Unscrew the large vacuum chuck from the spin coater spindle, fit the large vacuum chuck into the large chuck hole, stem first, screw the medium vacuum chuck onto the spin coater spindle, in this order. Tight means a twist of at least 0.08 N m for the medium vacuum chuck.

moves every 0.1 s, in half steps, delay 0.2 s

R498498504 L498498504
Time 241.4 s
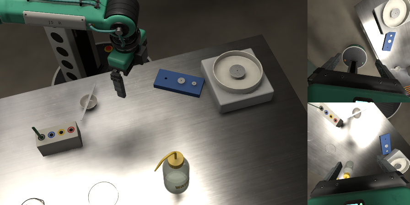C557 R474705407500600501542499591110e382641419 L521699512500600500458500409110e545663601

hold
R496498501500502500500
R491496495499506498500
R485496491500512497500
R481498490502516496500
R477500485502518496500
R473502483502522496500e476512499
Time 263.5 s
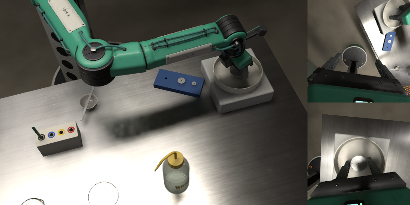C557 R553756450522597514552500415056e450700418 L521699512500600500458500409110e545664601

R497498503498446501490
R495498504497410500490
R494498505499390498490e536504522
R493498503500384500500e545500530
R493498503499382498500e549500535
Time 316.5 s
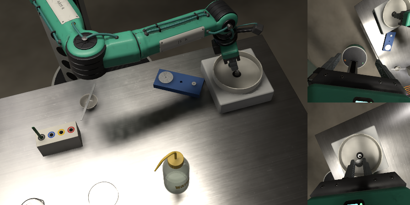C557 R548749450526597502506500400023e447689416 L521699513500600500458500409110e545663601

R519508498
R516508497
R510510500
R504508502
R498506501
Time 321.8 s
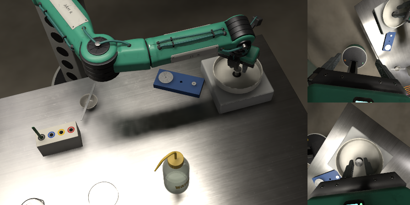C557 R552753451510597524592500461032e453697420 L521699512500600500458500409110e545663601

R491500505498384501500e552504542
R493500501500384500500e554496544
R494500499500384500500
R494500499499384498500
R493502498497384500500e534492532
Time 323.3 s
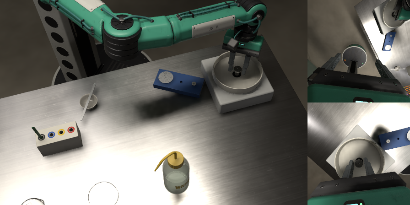C557 R551755448493597475404500526032e468691431 L521699513500600500458500409110e545663601

R503498503500386500500e463498471
R503498503500384500500
R502496506500384500500
R501498507500384500500e467508478
R501500507499384498500
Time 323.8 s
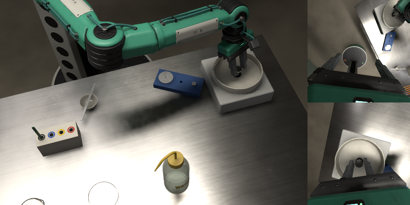C557 R553754448518597483432500427032e458689423 L521699513500600500458500409110e545663601

R501498507499392498500
R499498506500434500500
R500496503500476500500
hold
hold
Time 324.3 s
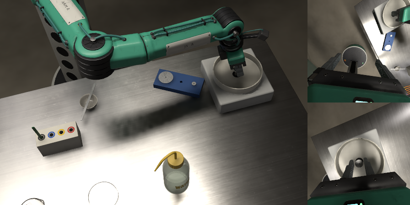C557 R553755450525597502509500400032e451692418 L521699512500600500458500409110e545663601

R498498501500510500468
R498498501500526500500e508496504
R499498498500564500500
R497498497500600500500e527486517
R496498498500614500500
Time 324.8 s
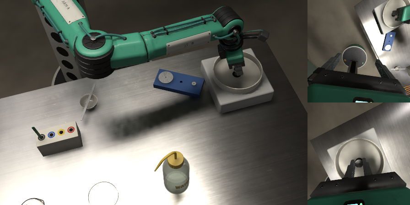C557 R553755449526597499495500400024e451692418 L521699512500600500458500409110e545663601

R496498498502616499500
R494498499502618499500e544496532
R494498499502618499500
R493500501502618499500
R493500501502618499500e542508536
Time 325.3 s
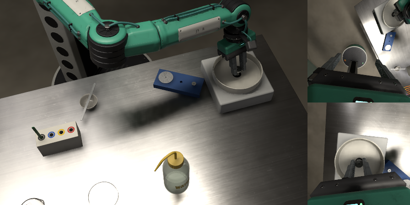C557 R552755448511597476410500457024e459689424 L521699513500600500458500409110e545663601

R493500503502618499500
R494500505502618499500
R494500505500618500500e531516529
R495500507500618500500e523512525
R495500507502618499500
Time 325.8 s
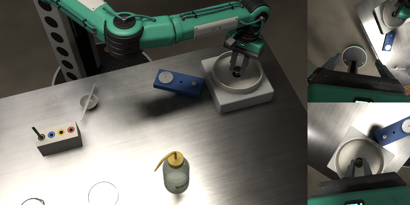C557 R551755448484597480421500562024e469691433 L521699513500600500458500409110e545663601

R496500508500618497500
R498500507500618500500
R499500508500618500500e493514495
R501500507499618498500
R502500506502616499500
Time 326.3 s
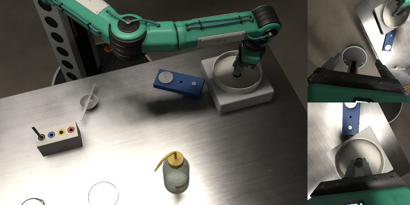C557 R550755450474596505520500598024e471696435 L521699513500600500458500409110e545663601

R504500505502618499500e469512471
R504500505502618499500
R505500503500618497500
R504500502499618498500e458504467
R506500501502618499500
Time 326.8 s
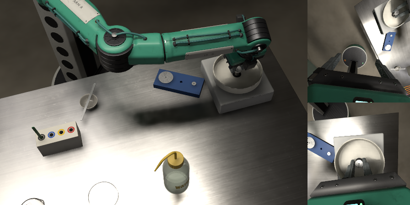C557 R551755451493597525597500526024e463698428 L521699513500600500458500409110e545663601

R504498499502618499500
R503498497500616500500e471488480
R503498497500608500500
R502498499500570500500
hold
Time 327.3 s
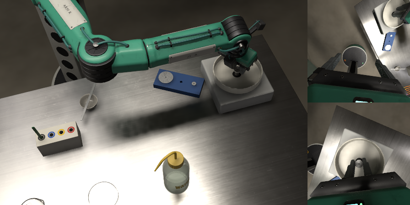C557 R553755450519597517567500426024e452697419 L521699513500600500458500409110e545663601

R498498501
hold
R498498501500500500510
R497498503500492500508
R497498503499478498500
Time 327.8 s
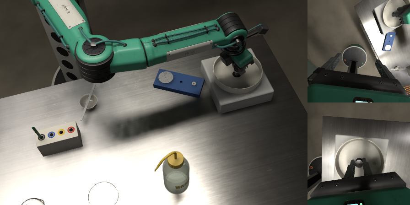C557 R553755450522597513551500414027e450696418 L521699513500600500458500409110e545663601

R497498505499442498500
R495498507500408500500e529510517
R495498507500388500500e537504524
R494498505498382501500
R493498503498380501500
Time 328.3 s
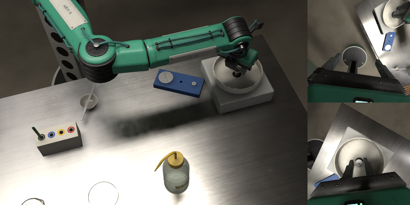C557 R552755451513597523587500450032e452698419 L521699512500600500458500409110e545663601

R493496503500380500500
R493496501500382500500e554498544
R492498499497382500500
R494498499497380500500e547486542
R496498498498380501500
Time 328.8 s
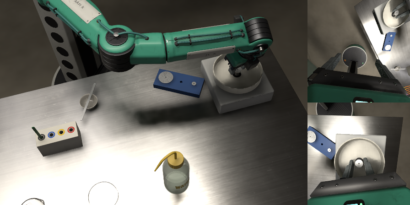C557 R551755450485596522583500556032e464698428 L521699512500600500458500409110e545663601

R496496495500380500500
R496498495500380500500e518488519
R497496497497380500500
R500496497497382500500
R502496496500382500500e495484494
